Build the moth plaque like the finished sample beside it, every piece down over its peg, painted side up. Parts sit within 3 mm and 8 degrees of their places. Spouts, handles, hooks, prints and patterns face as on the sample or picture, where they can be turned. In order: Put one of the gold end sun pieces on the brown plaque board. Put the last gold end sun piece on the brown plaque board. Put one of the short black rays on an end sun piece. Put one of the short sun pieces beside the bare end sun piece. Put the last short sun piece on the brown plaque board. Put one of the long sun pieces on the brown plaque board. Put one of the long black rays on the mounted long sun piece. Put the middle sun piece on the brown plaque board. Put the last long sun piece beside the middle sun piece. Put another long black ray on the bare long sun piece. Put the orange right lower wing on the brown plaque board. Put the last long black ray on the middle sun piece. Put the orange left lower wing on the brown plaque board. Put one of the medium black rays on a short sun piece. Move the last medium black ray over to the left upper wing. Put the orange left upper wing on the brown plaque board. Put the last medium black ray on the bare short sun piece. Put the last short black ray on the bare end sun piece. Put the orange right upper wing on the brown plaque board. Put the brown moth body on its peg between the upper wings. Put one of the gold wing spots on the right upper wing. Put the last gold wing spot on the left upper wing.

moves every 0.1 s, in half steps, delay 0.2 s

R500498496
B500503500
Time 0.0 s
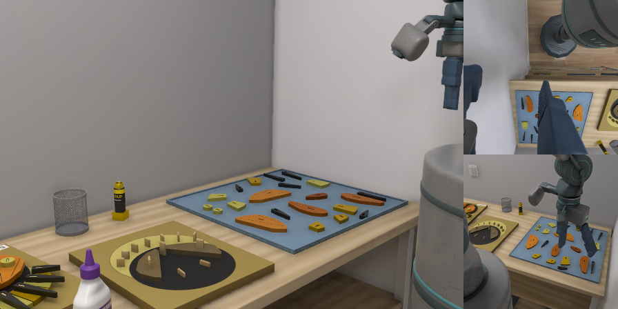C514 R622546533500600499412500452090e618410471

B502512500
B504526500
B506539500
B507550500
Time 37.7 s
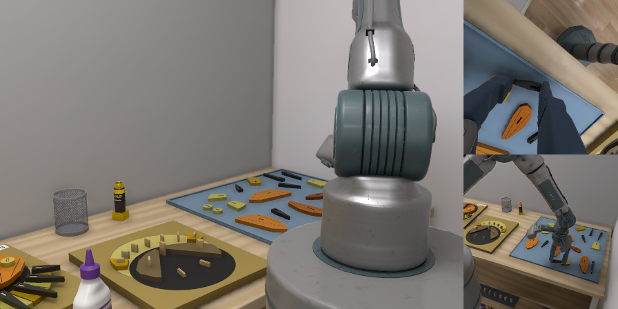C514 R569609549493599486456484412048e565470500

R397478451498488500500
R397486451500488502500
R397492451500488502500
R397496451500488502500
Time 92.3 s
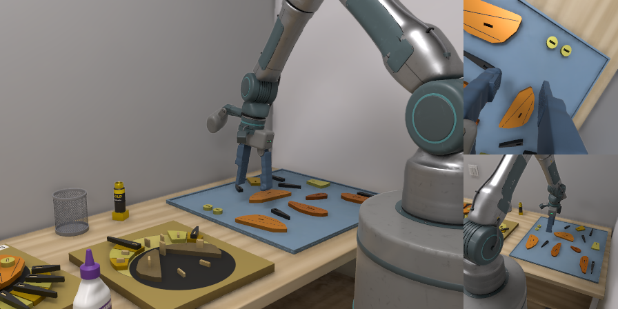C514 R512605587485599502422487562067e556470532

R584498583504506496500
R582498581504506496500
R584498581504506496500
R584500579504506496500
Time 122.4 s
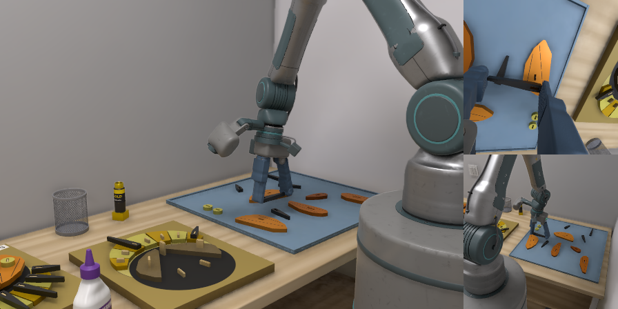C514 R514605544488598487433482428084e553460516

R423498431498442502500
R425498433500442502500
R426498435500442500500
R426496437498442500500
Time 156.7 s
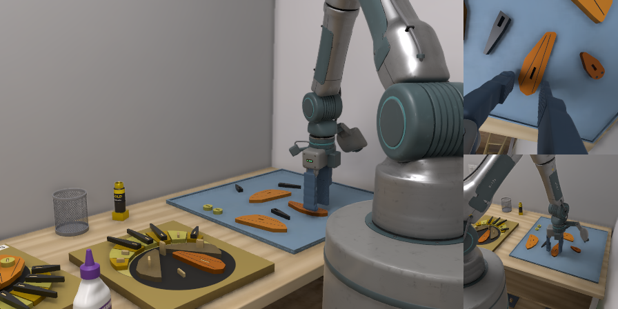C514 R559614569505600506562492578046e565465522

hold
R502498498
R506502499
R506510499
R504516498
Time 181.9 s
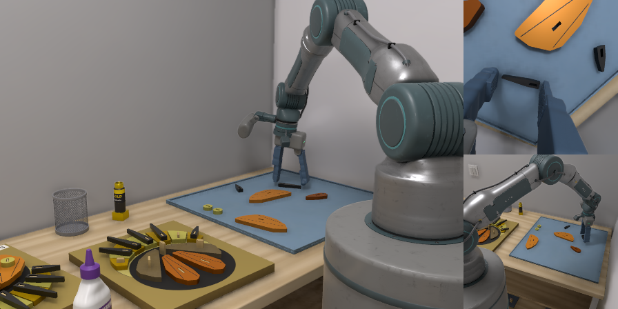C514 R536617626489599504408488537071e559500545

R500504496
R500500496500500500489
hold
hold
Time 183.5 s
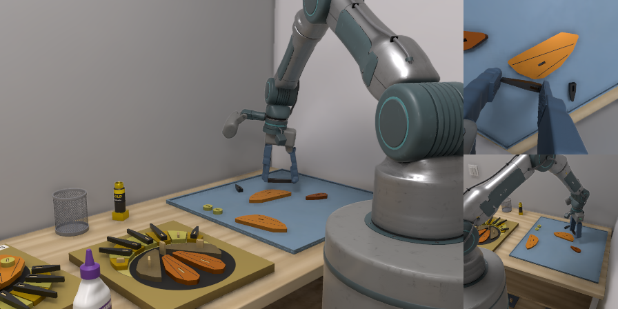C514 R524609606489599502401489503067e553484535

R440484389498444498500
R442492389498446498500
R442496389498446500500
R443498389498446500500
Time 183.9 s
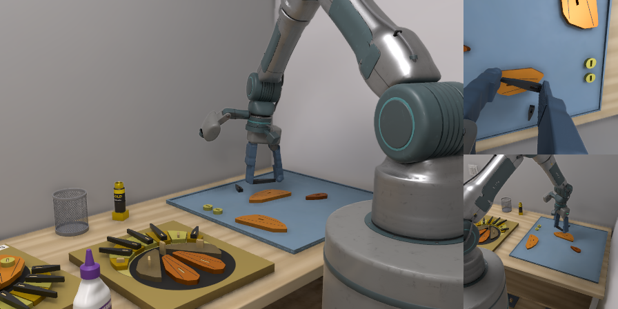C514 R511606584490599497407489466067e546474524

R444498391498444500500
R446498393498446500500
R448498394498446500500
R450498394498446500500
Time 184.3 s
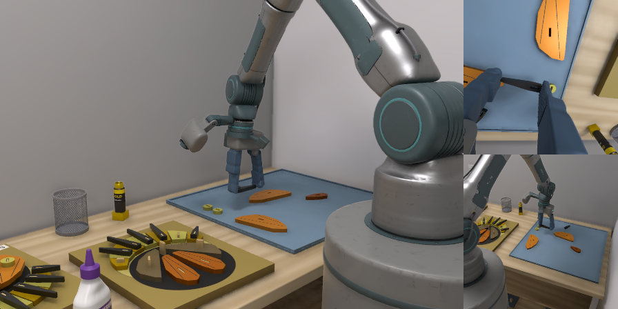C514 R500606563492599493426489434067e539469515

R450498396498446500500
R450498396498446500500
R450496398498446500500
R453498400498446500500
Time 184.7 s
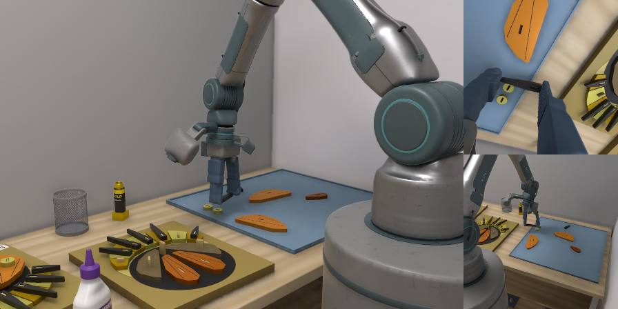C514 R490606542495599490456489411067e532465506

R455498402498446500500
R455500406498446500500
R457502410500448500500
R463508423500456500500
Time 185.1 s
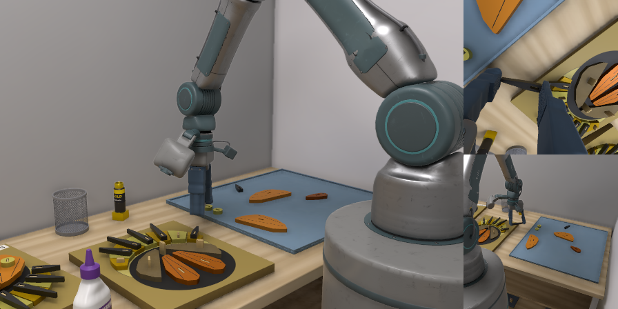C514 R480606523500599489492489401067e524464496

R472512440498466500500
R485512465498480500500
R494510482498490502500
R499506494
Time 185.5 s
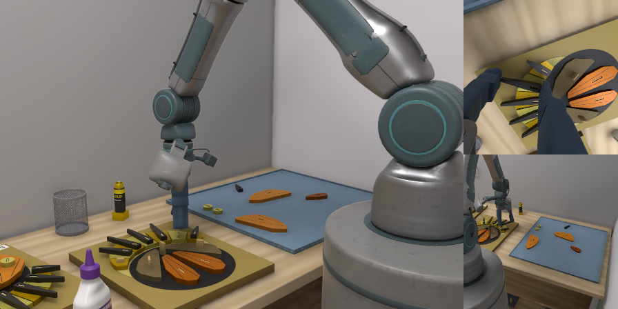C514 R474608511503599489517489402067e518466490

hold
hold
hold
R502496500
R502492500
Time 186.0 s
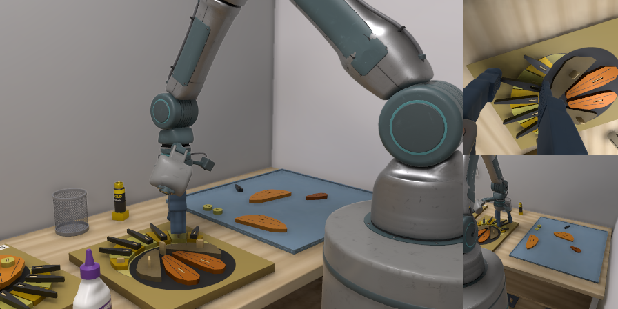C514 R473609510503599489518488402067e518466490

R502486500
R504478500
R506474501
R513472509500504500500
R520474522500508500500
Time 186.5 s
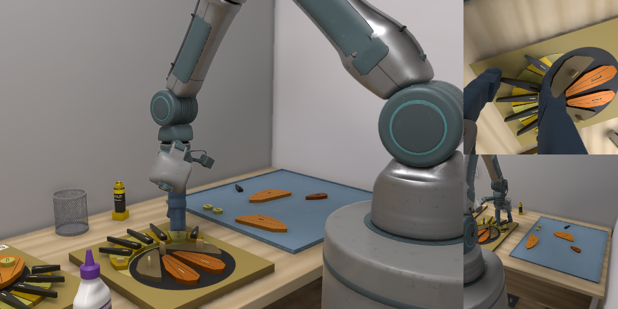C514 R474606510502599489518488402067e519464489

R534482541500516500500
R547492556500520500500
R557496569500524500500
R561498575500526500500
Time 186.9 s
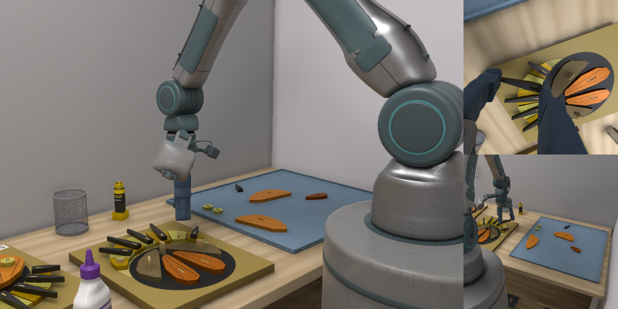C514 R478603516502599488511488401067e524462492

R563500576502528500500
R563504576502528500500
R564512578502528500500
R562520579500528500500
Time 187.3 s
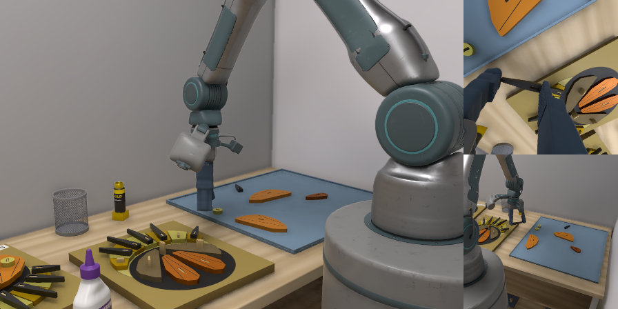C514 R490603530499599488493488401067e532462500

R559528575500526500500
R555534569502524500500
R543534552502518500500
R531532535502514500500
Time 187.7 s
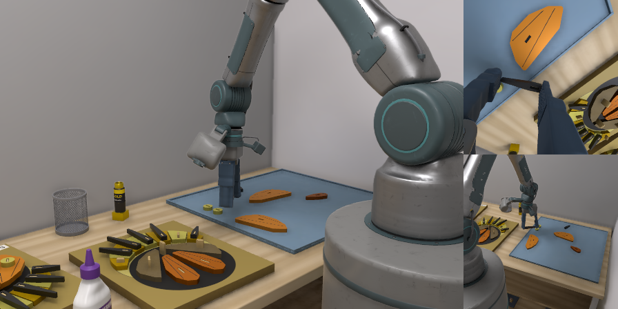C514 R501608546496599488474487404067e537466511

R516522519
R507514507
R502506500
R502504498
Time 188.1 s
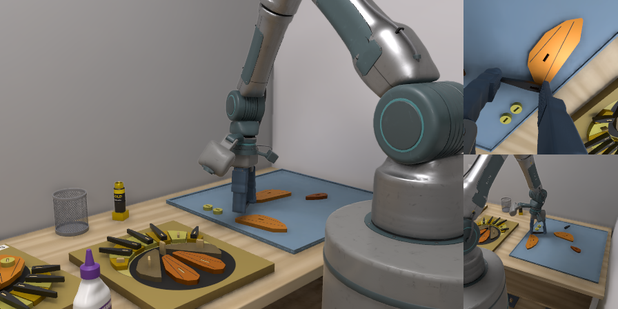C514 R506614553495599489467488407067e538470516

hold
hold
hold
R500496498500500500510
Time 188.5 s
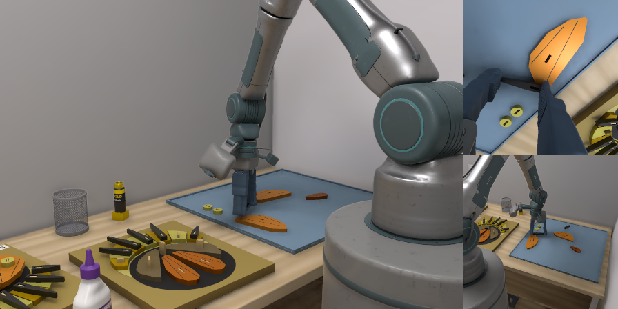C514 R507615553496599489467488406067e538471516

R500496498500500500503
hold
hold
hold
hold
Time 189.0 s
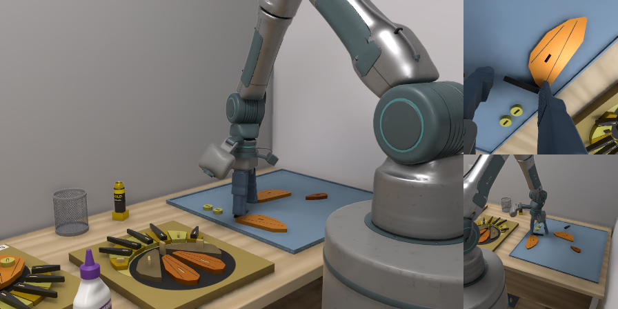C514 R506615553496599489467488406070e538471516

hold
hold
R498498500500498500505
R494494501500494500500
R482494504500484500500
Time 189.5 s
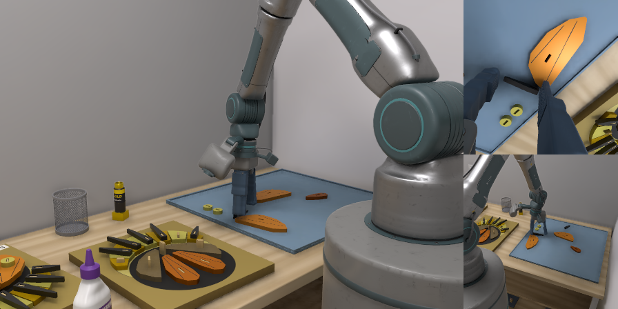C514 R506615553496599489467488406070e537471516

R467494509502472500497
R463496511502468500500
R471498511500476500500
R486500503500486500500
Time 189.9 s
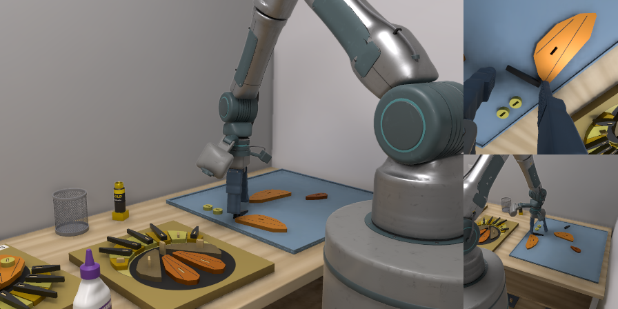C514 R501614555498599489482489402072e534472516

R496500500
hold
hold
R502496500500502500500
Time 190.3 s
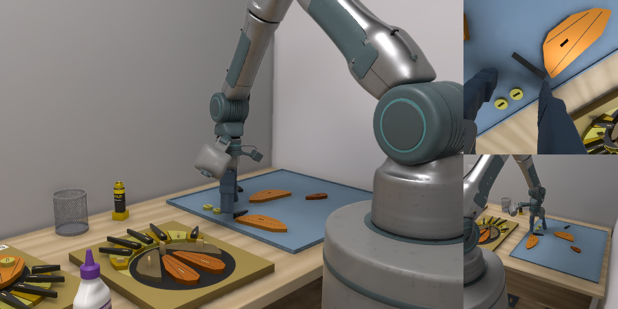C514 R499615555499599489489489401072e533474516

R506494499500504500500
R512490501500508500500
R528486503500520500500
R543486504500532500500
R553494505500540500500
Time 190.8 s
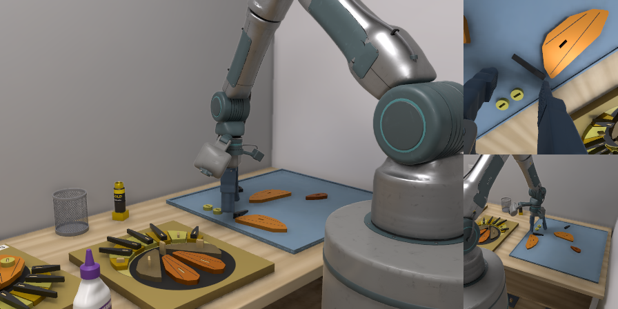C514 R500614556498599489485489402072e535472516

R551502507500538502500
R537508507500528500500
R522508502500516500500
R508504499
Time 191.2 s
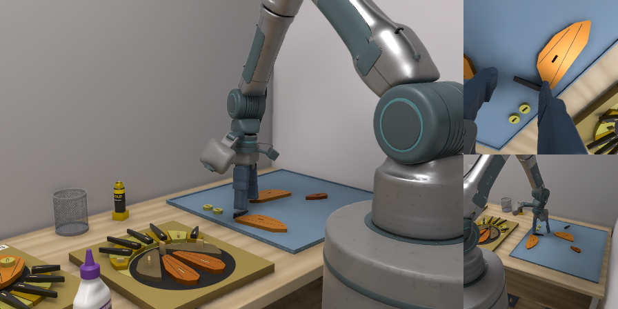C514 R509613557495599490460489409072e541470518

R504500498500502500500
hold
hold
hold
R500496496
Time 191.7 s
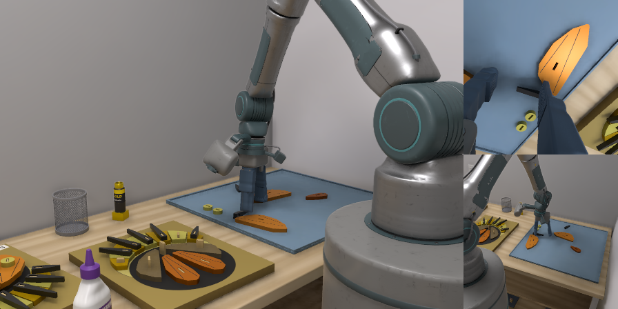C514 R511614557495599490456488411072e541470518

R501492492500502500500
R500490478500506500495
R500488460502512500500
R501492446502516500500
R501498442502518500500
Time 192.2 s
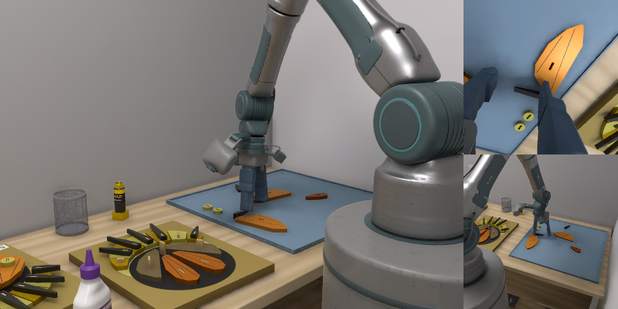C514 R511613554494599490452489413072e541468516

R502506452500514500500
R501510470500510500500
R503508486
hold
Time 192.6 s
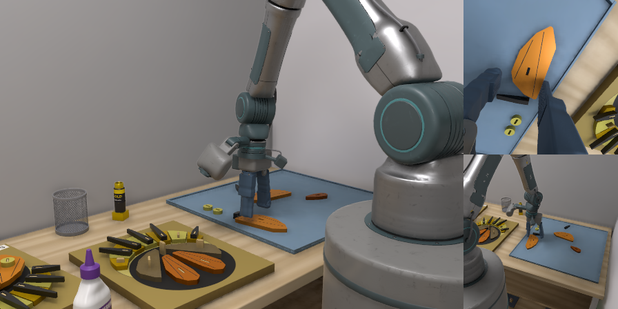C514 R511614544494600492444490418067e540466512

R502498496
hold
hold
hold
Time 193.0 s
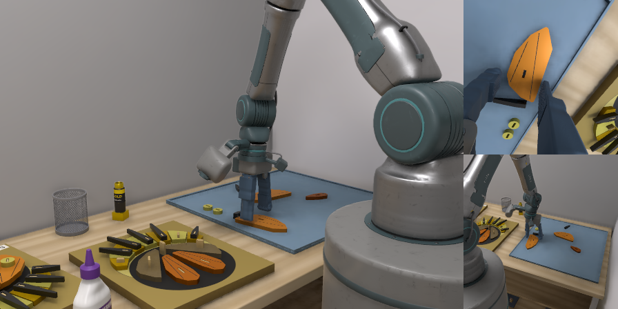C514 R511615544494599492443490418067e539466512

R502500498
R502504498498502498500
R502512498
R500516498500500500500
R502514498
R502508498
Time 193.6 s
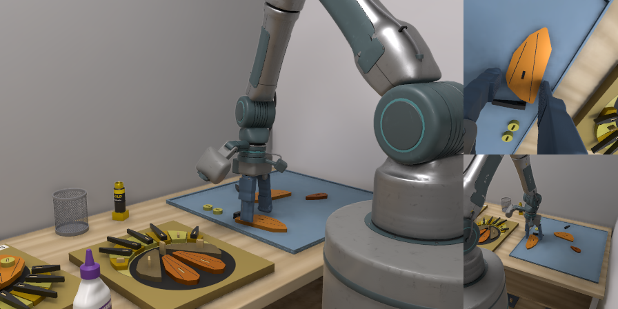C514 R511617544495599491443490419067e538467514

R502504498
R500500498500500500487
hold
hold
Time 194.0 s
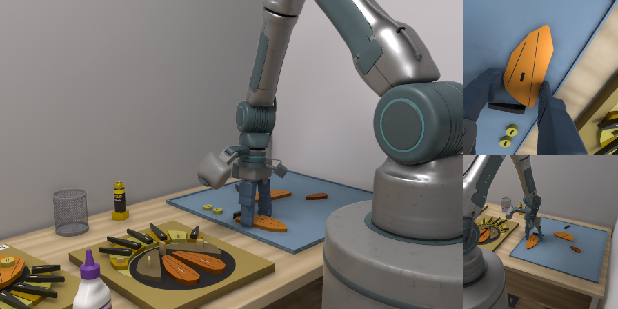C514 R511619543494599491443490419067e538468514

R502498500
hold
hold
R502498498500500500490
hold
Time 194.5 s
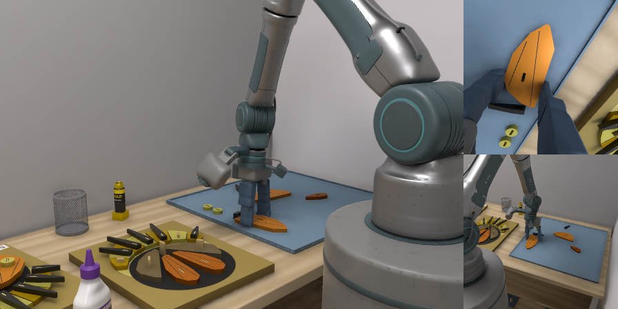C514 R511619543494599491443490419062e538468514

hold
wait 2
R499492494500496500500
R497486486500490500500
R487476467500474500500
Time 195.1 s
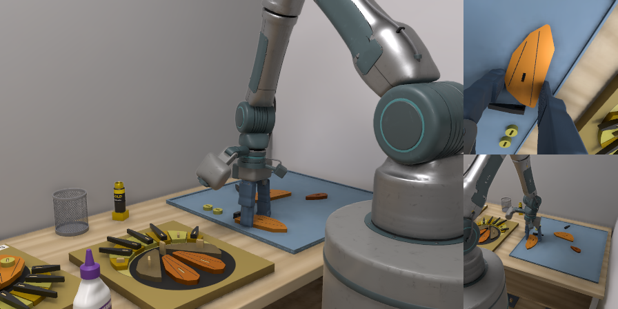C514 R511618543495599491444490418062e538468514

R479468444500456500500
R466458419500436500500
R459454401500420500500
R454456396498410500500
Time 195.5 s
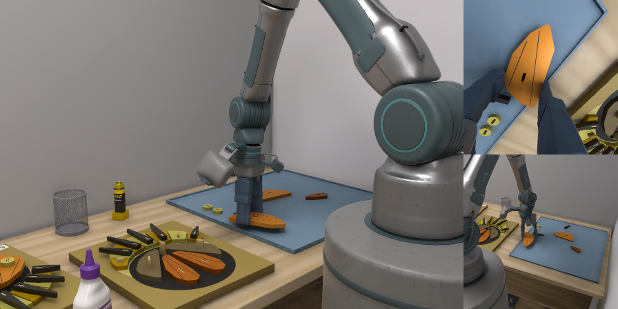C514 R507613533497599490468490406062e536463506

R454460396498406500500
R456466398498404500500
R455474400498404500500
R453484404498406498500
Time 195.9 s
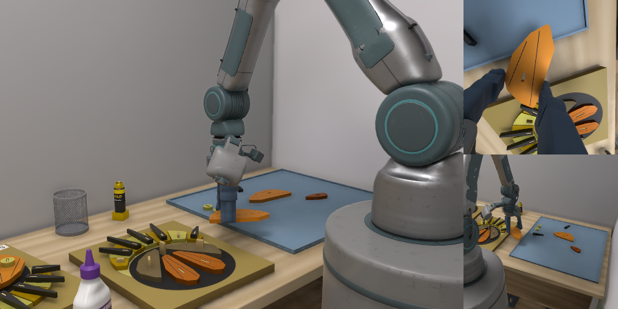C514 R497604511504599491539490409062e531457491

R451492408498406498500
R448496410498406500500
R446498413498406502500
R444500415498408500500
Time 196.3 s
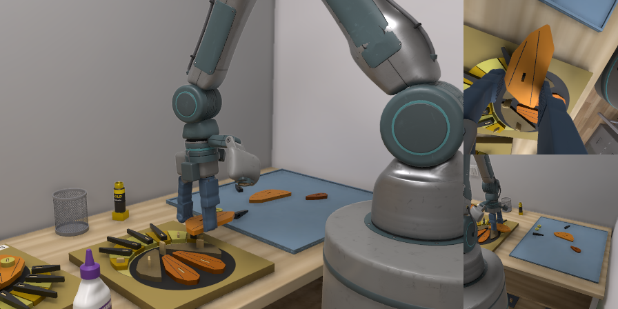C514 R488603495510599494583489445062e524456478

R446502421500412500500
R450508434500424500500
R461512449500442502500
R477514468498464502500
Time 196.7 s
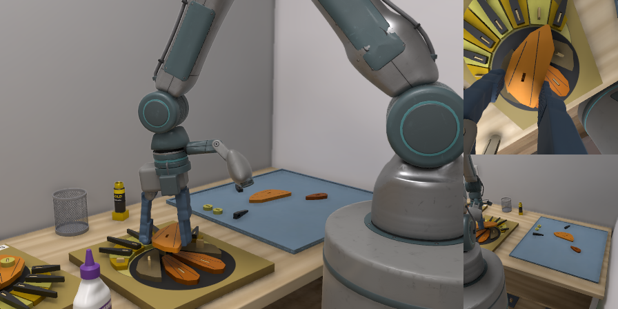C514 R476604479512599501599488503062e517459467

R488510483498482502500
hold
hold
R502498500500500500500
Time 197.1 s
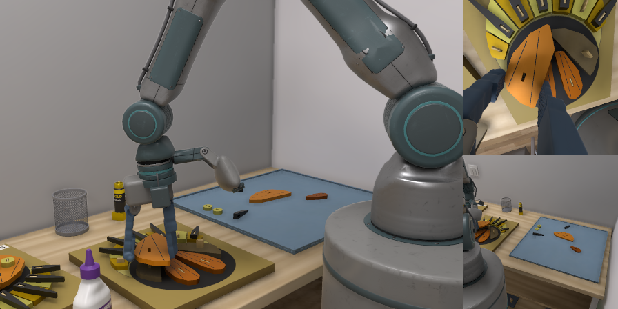C514 R473607475511599502597489520062e514461465

hold
hold
hold
hold
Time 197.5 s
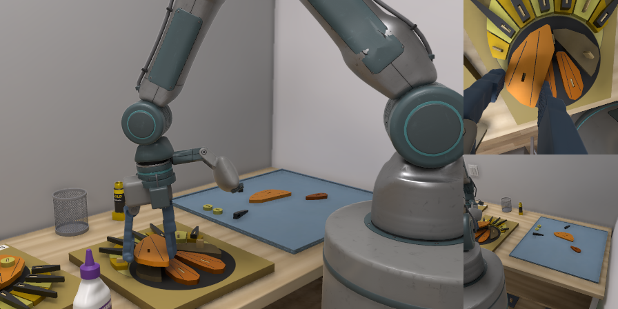C514 R472607475511599502597488520062e514461465

R504498500
R504500500500500502500
R504502500
hold
R502500498
R502500498
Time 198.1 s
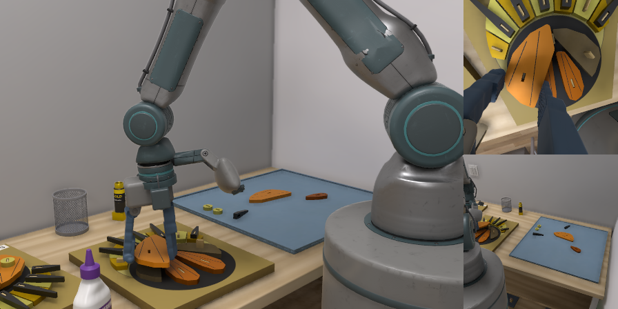C514 R473608475511599502597489520062e514461465

R502502498
R504502500
R504504500
R504504500
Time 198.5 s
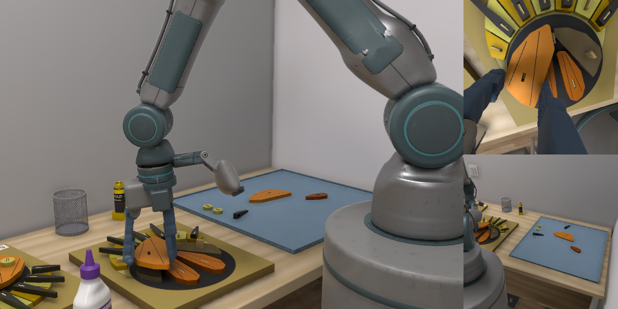C514 R473608475511599502597489520062e513462465

R502506500
R502506500
R502508500
R504508500
